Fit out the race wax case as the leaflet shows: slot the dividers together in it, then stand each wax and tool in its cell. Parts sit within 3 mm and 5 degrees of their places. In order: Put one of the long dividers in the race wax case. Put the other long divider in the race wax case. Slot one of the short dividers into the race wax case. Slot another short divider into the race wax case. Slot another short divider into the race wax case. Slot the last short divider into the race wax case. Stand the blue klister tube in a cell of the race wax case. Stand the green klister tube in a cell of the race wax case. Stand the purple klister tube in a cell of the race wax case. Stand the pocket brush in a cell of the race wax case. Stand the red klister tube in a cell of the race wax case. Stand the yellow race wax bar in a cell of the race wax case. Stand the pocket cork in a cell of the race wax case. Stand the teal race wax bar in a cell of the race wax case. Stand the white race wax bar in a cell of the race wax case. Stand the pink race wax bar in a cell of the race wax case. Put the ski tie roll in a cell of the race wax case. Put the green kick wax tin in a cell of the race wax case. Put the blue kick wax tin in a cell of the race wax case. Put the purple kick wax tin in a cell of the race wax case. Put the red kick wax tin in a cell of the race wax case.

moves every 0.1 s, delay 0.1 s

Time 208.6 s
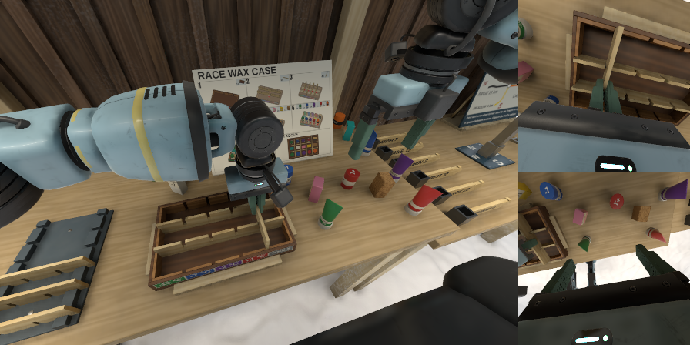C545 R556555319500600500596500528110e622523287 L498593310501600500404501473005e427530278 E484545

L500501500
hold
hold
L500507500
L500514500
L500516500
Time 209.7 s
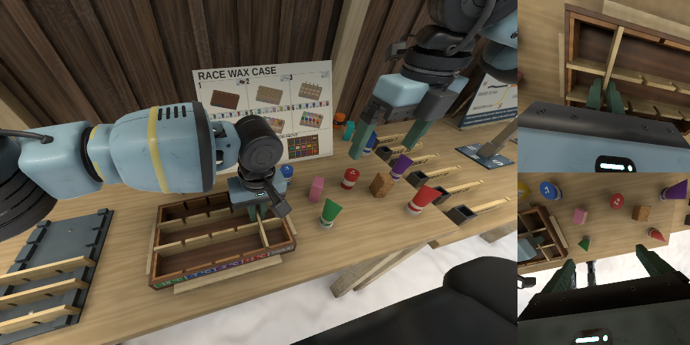C545 R556555319500600500596500528110e622523287 L498601310501600500404501474019e428534279 E484545

L500500500
hold
hold
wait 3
L500489500
L497479499e497486498
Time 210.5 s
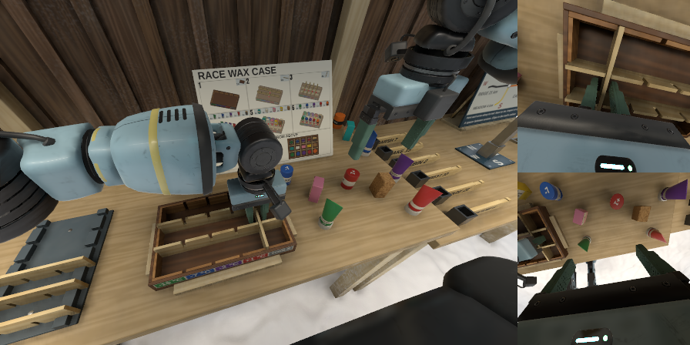C545 R556555319500600500596500528110e622523287 L498601310501600500404501473022e427535279 E484545

L486474496499495500500e486482495
L472475492500488500503
L457483488500481500500
L445492485500477500500
L440496483500475500500e447492475
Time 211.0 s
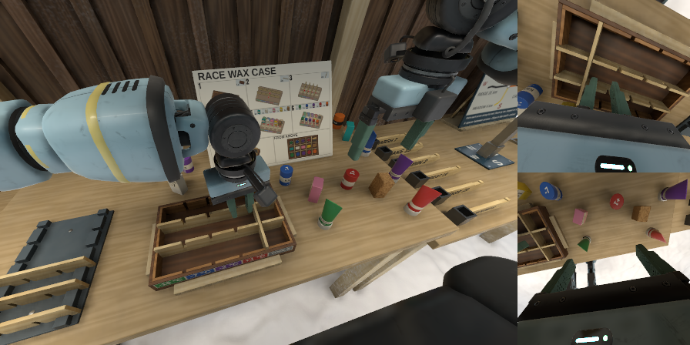C545 R556556319500600500596500528110e622523287 L483590306501600500411501454025e409527272 E484545

L440497483499475501500e448491470
L441498483499475501500
L441498483499475500500
L440499483500475500500
L440499483500475500500e459501456
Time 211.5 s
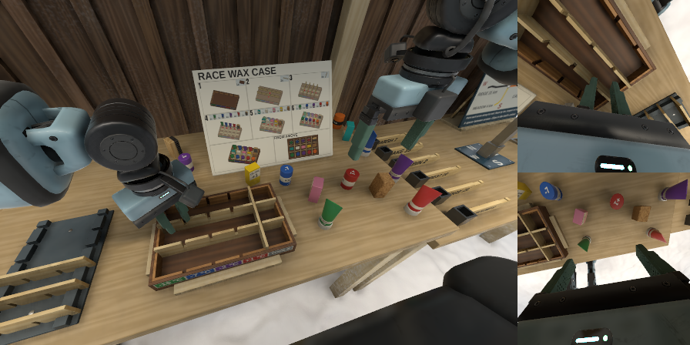C545 R556556319500600500596500528110e623523287 L451588297501600500443501418025e382526253 E484545

L441498483499475501500e464501455
L442497483499475501500e469502454
L441498483499475500500
L441499483500475500500
L442499484500476501500
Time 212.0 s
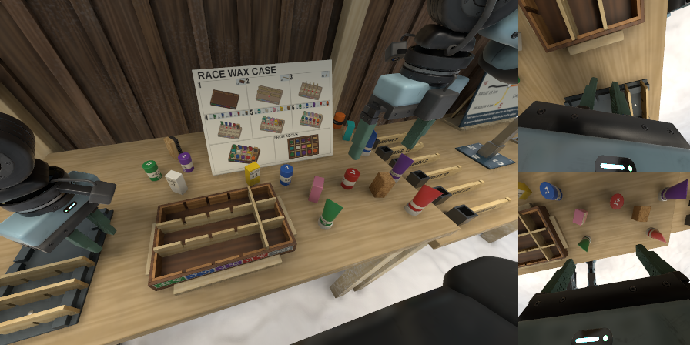C545 R556555318500600500596500528110e622523287 L418587287501600500487500401025e365528226 E484545

L445500485500477501500
L453502487499480500500e490506465
L463505489499484500500
L477509494500490501500
L489512497500496501500
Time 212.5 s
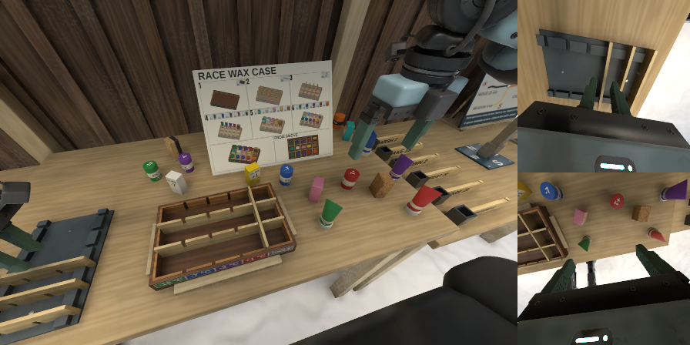C545 R556556319500600500596500528110e623523287 L394588280501600500522499403025e360532211 E484545

L497508499
hold
hold
hold
L500500501
hold
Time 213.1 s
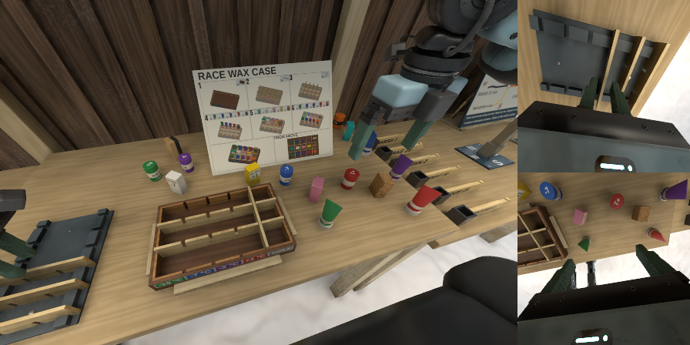C545 R556556319500600500596500528110e622523287 L391591280500600499526500403025e360534209 E484545

hold
hold
L500507499
L500514498501499500500
L500518498
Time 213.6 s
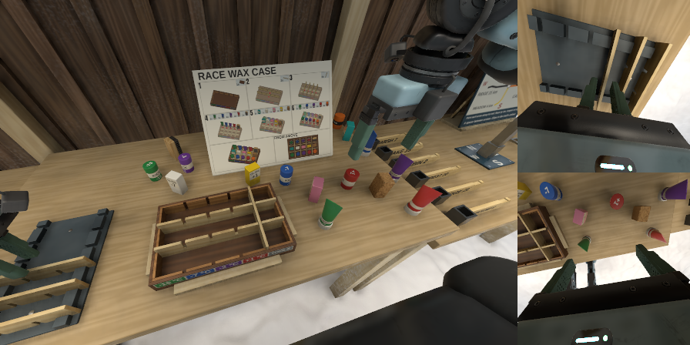C545 R556556319500600500596500528110e622523287 L391593280500600500526500403025e360534209 E484545

L500516500500500500500
L500513500
L500509500
hold
L500501500
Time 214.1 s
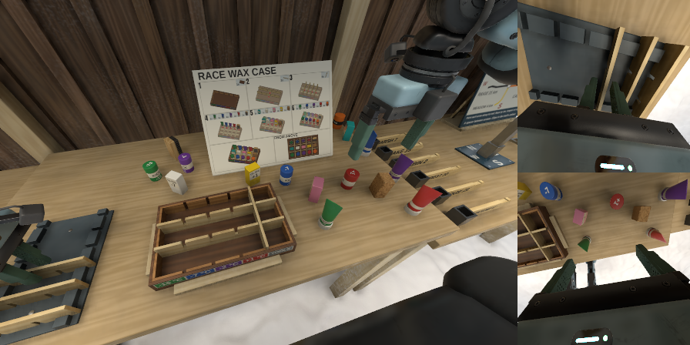C545 R556556319500600500596500528110e622523287 L391600279500600500526500403025e360537209 E484545

L500500500500500500475
hold
hold
hold
hold
hold
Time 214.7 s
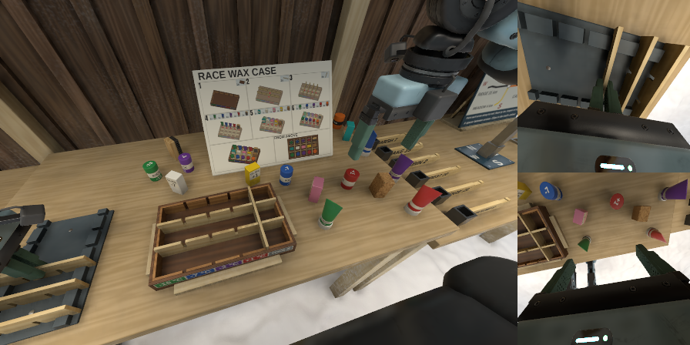C545 R556556319500600500596500528110e622523287 L391600279500600500526500403005e360537209 E484545

L499492501
L502484501500501500500
L512477504501507500500
L526476508501515500500e505485517
L541480512500521500500
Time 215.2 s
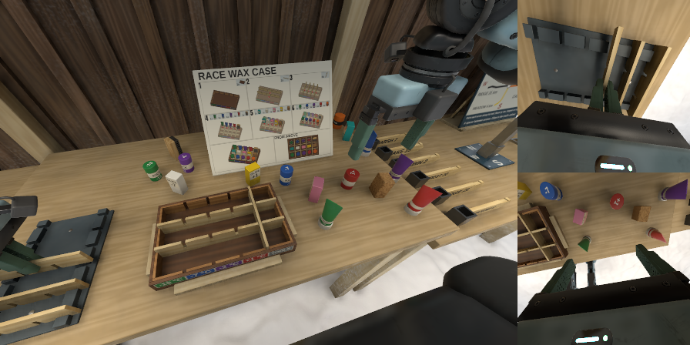C545 R556556319500600500596500528110e623523287 L395593280500600501519501402005e360535210 E484545

L552487515499525500500
L556492516500527500500
L557494517500528500500
L557495516500528500500e525487547
L557495516500528500500
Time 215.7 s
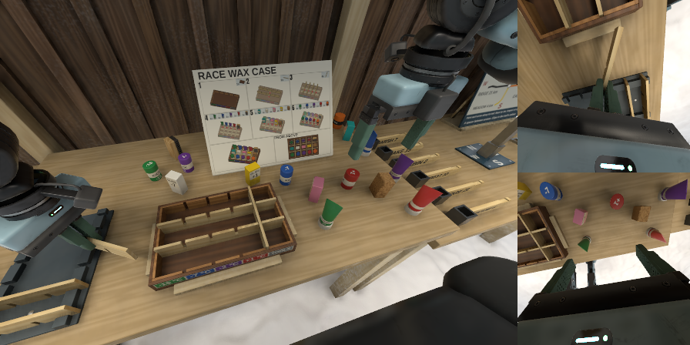C545 R556555319500600500596500528110e623523287 L423587289500600500470500405005e368528231 E484545

L556494517500527500500
L556495517500527499500
L557495517500527499500e539494540
L557495516500527500500e543495538
L556495516501527500500e546497535
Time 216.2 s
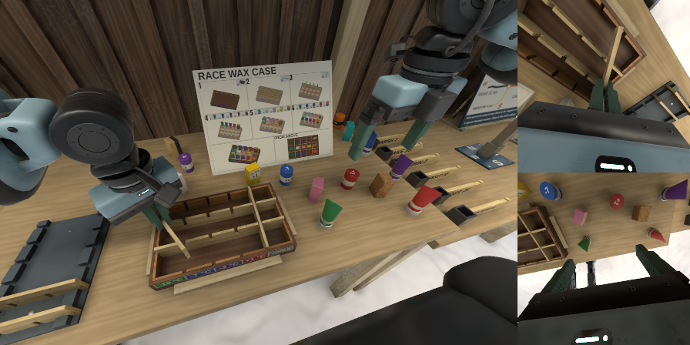C545 R556556319500600500596500528110e623523287 L455584298500600500427500432005e386523256 E484545

L555496516501527499500e546498530
L549499515500524499500
L541502512500520500500
L529507509501513500500
L518512506501507500500
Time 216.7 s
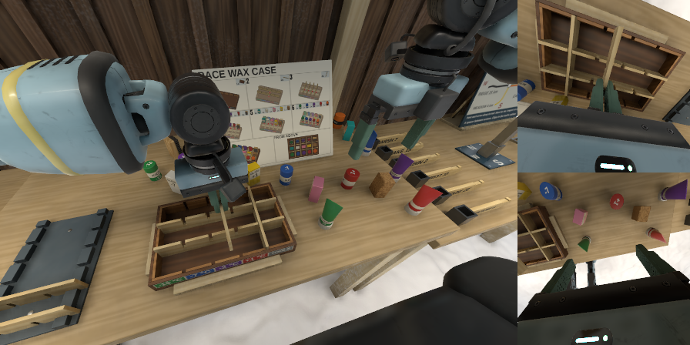C545 R556555318500600500596500528110e622523287 L482584306500600500404500472005e412524273 E484545

L508512502
L502508501
L500504500
L500502500
hold
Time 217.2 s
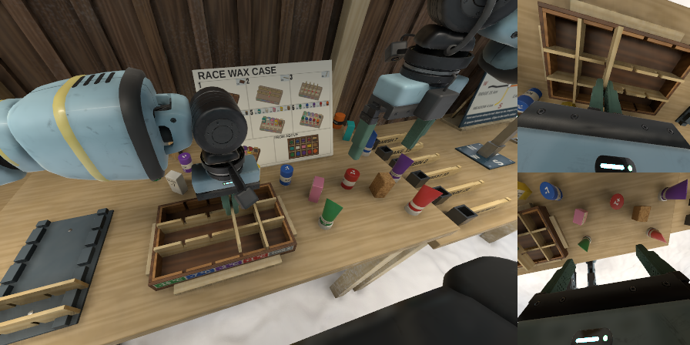C545 R556555318500600500596500528110e622523287 L484588306500600501403500474005e414526274 E484545

hold
hold
L499504499499500499500
L499509498
L500512499500500499500
L500511500
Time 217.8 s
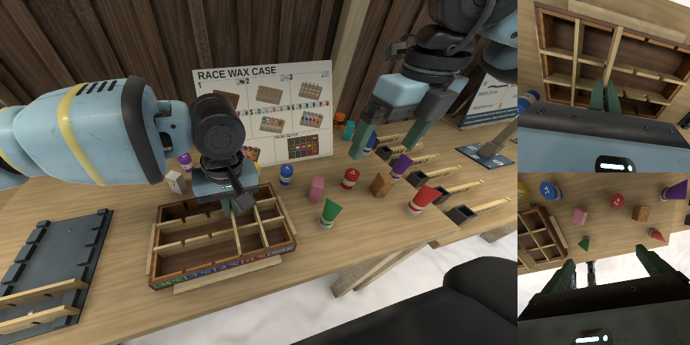C545 R556555318500600500596500528110e623523287 L484591306501600500403501474005e414528274 E484545

L500509500
L500507500
hold
hold
hold
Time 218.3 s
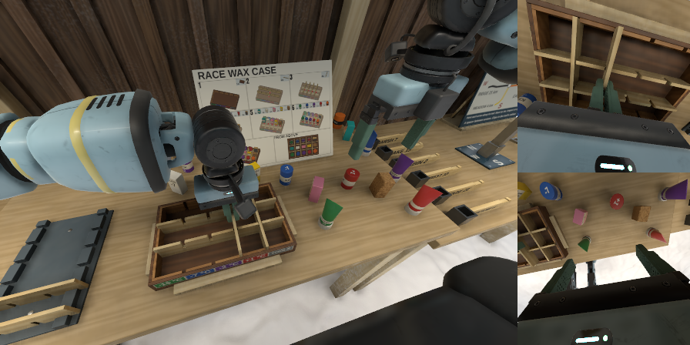C545 R556555318500600500596500528110e622523287 L484594306501600500404501474005e413530274 E484545

L499507500e500500500
L499514500
L499515500
L499513500
L499510499
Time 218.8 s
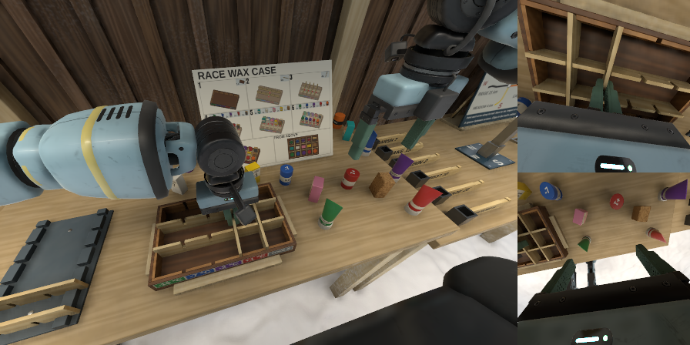C545 R556555318500600500596500528110e622523287 L484600306502600500404502474005e414532275 E484545

L499507499500500501517
hold
hold
L500501501500500500500
hold
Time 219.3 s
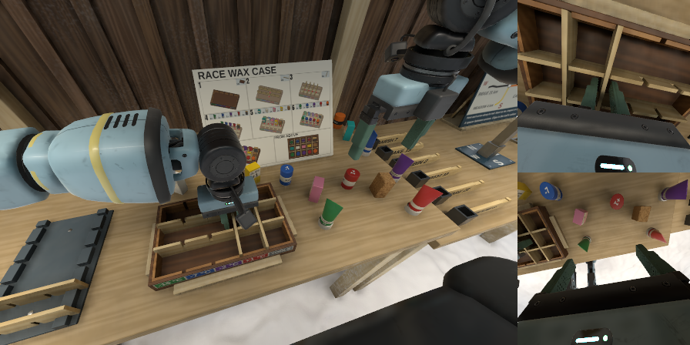C545 R556555318500600500596500528110e623523287 L484602306501600500404501474022e414533275 E484545

hold
hold
L500489500
L499477499500501500500
L490468495500507500500
L479466490500515500503e479481488
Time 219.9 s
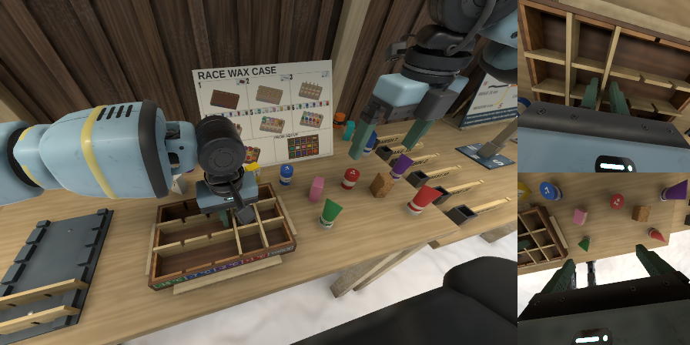C545 R556555318500600500596500528110e622523287 L484597306501600500403501474022e413531274 E484545

L462473485500522500500e463486480
L449485479500526500500e453493473
L443495476499528500500e448501467
L442499476499529500500e450505463
L442501476499529500500e453507459
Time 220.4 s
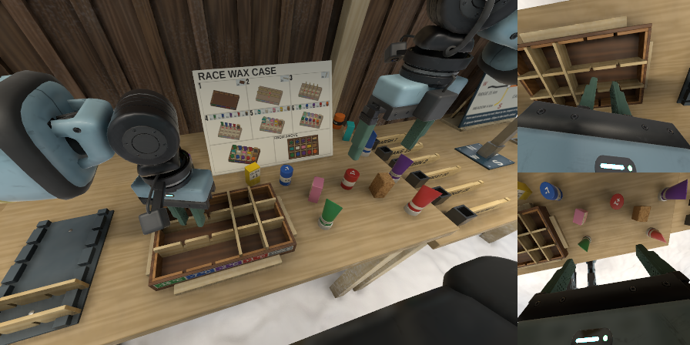C545 R556556319500600500596500528110e623523287 L462585297501600500401501515025e393526262 E484545

L442501476500528500500
L441502476500528500500
L442502476500529501500
L442501476500529501500e471508446
L443501476499529500500e475507443
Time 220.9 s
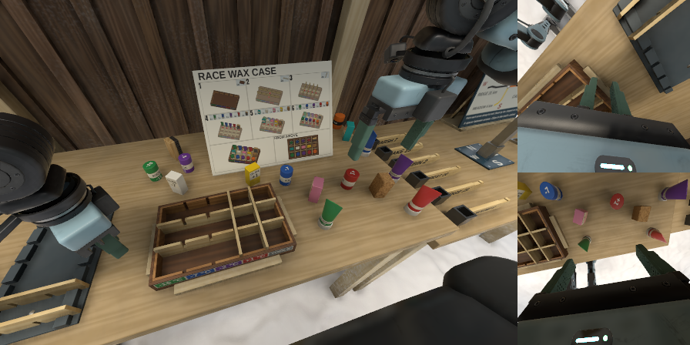C545 R556556319500600500596500528110e623523287 L427586283500600500427500568025e366532230 E484545

L444502477500528500500
L447503478500527500500
L454505481500524500500
L463508485500519501500
L476511491500511501500
